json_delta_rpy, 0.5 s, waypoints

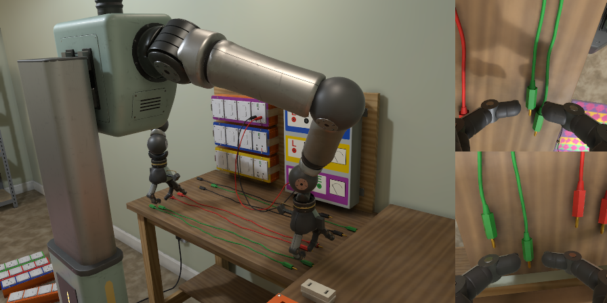R 354 -366 34, 7 1 -100, 100 2 7, 21, tips 0 -20 129, 23 102 129, 0 19 131, -23 100 131. L 324 278 34, -2 1 -100, -99 -11 2, 20, tips 0 20 129, 23 -101 131, 0 -18 130, -23 -103 129. Base. Camera -456 -908 626, 67 69 -28, 70 -71 -6

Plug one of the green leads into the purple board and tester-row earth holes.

{"right": {"position": {"x": -0.5, "y": 3.0, "z": -26.2}, "rotation": {"roll": 0.4, "pitch": -0.5, "yaw": -0.5}, "grip": 0.17, "thumb": {"thumb_x": 0.0, "thumb_y": -0.5, "thumb_z": 0.1}, "index": {"index_x": 0.0, "index_y": -0.3, "index_z": 0.2}, "middle": {"middle_x": 0.0, "middle_y": 0.1, "middle_z": -0.1}, "ring": {"ring_x": 0.0, "ring_y": 3.1, "ring_z": -3.0}}, "left": {"position": {"x": -2.2, "y": -2.3, "z": -26.1}, "rotation": {"roll": 0.0, "pitch": 0.0, "yaw": 0.6}, "thumb": {"thumb_x": 0.0, "thumb_y": 0.0, "thumb_z": 0.1}, "index": {"index_x": 0.0, "index_y": -2.7, "index_z": -2.6}, "middle": {"middle_x": 0.0, "middle_y": -0.1, "middle_z": -0.1}, "ring": {"ring_x": 0.0, "ring_y": -0.2, "ring_z": 0.2}}, "base": {"forward": 0.1, "left": 0.0, "turn_left": 0.0}}
